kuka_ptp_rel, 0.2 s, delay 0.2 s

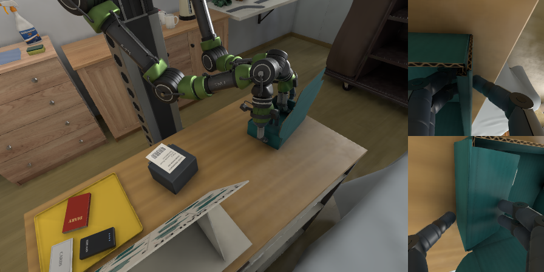R joints -25 31 81 -23 -106 -79, 630 30 878, 12 37 -92, -19 92 35, 57, tips 0 -37 145, 12 37 146, -12 37 147. L joints -8 14 98 -44 -99 -92, 598 237 843, 26 3 -97, 3 100 4, 3, tips 0 1 141, 12 -20 145, -12 -19 145. Torso joints 574. Base. Camera 867 -492 1430, -52 46 -72, 71 70 -8

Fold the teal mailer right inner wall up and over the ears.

R: PTP_REL {A1 -0.18, A2 -0.01, A3 -0.48, A4 -0.88, A5 0.22, A6 0.20}
R: GRIP(57.4)
R: SET_index({index_x 0.0, index_y -1.4, index_z -0.3})
L: PTP_REL {A1 0.34, A2 -0.01, A3 0.13, A4 0.96, A5 -0.06, A6 -0.05}
L: GRIP(0.0)
